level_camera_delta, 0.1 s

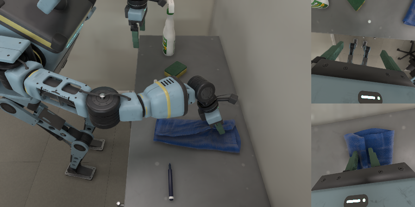R 246 725 529, 47 88 -9, 3 -11 -99, 31. L -59 515 807, 0 100 0, -15 0 -99, 110. Camera 753, 0 75 66, 100 -1 0

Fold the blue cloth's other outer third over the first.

R500500500500500500498 L500500500
